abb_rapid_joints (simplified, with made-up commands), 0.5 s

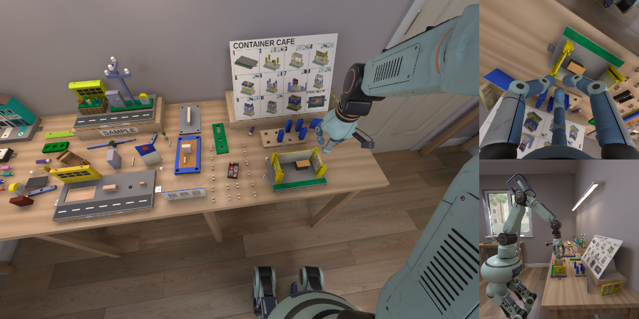R joints 5 14 109 0 41 -103, 449 -47 921, 9 -3 -100, -14 99 -4, 15, tips 0 -15 146, 13 8 146, -14 8 147. Torso joints 214. Base. Camera 44 214 1448, 54 2 -84, 4 -100 0
MoveAbsJ [5.3,14.3,109.4,-0.2,41.0,-103.0], v10, fine, tool0;
g_MoveTo 14.8;
Set_thumb [0.0,-15.3,146.4];
Set_index [13.0,7.6,146.4];
Set_middle [-13.5,8.3,146.8];
Set_torso [214.0];
Set_base [0.0,0.0,0.0];

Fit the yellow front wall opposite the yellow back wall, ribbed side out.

MoveAbsJ [5.5,14.4,109.3,0.0,41.0,-103.2], v60, fine, tool0;
g_MoveTo 15.6;
Set_thumb [0.0,-15.8,147.0];
Set_index [13.3,7.7,146.6];
Set_middle [-13.4,8.3,146.8];
Set_base [20.9,-35.5,1.9];
